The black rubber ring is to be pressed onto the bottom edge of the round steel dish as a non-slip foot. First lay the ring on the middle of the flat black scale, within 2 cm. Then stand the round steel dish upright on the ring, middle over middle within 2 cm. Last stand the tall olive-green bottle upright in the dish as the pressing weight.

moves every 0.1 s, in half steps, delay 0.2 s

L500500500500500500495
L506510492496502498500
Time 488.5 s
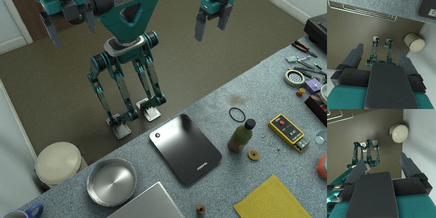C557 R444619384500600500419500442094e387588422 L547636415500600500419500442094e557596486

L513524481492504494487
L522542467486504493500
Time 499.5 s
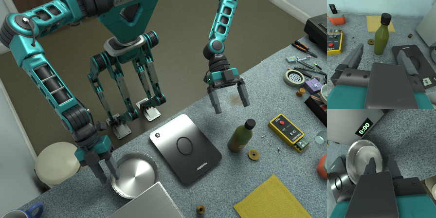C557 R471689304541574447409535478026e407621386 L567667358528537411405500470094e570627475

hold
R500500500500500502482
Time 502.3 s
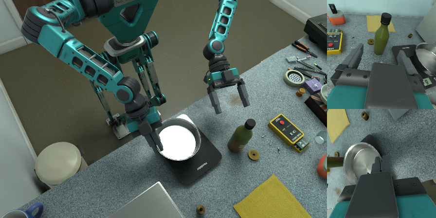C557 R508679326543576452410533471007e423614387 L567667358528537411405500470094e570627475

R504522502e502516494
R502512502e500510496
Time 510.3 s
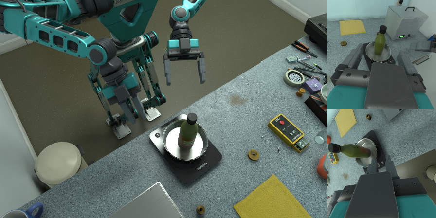C557 R490656340544576453411533469024e398610394 L525644365509536407401500490094e559607476

done
